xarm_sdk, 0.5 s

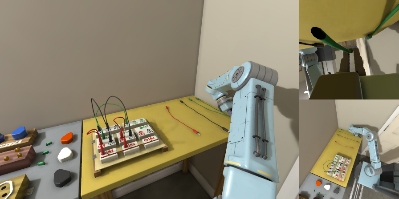R 378 -416 40, -78 -3 -63, 4 -100 0, 10. Camera 0 198 426, 84 -34 -41, -39 -92 -4
arm.set_servo_cartesian([378.3, -416.3, 39.7, -179.7, 51.0, 2.2])
arm.set_gripper_position(122)

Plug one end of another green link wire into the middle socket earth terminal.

arm.set_servo_cartesian([414.1, -357.3, 101.0, -179.7, 30.5, 5.4])
arm.set_gripper_position(0)
